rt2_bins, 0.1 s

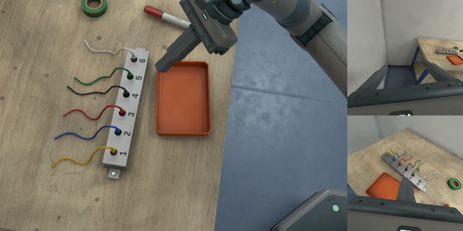R 299 -684 101, 67 -12 -73, -18 -98 0, 0. L 540 3 233, 50 -71 -50, -69 -67 27, 128. Camera 574 -310 947, -25 -29 -92, -81 59 3

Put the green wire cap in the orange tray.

0 130 122 127 128 127 128 255 128 128 128 128 128 128 0
